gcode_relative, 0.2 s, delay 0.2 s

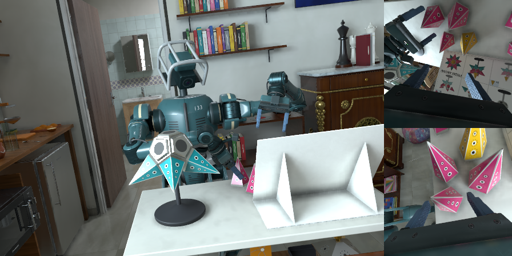R 383 180 61, -19 53 -83, 98 10 -16, 88. L 411 323 231, 50 -33 -80, 28 94 -22, 88. Base. Camera 1589 21 512, -98 0 -21, 2 99 -12

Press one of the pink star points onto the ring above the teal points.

T1 G91 G1 X-0.4 Y2.2 Z-7.8
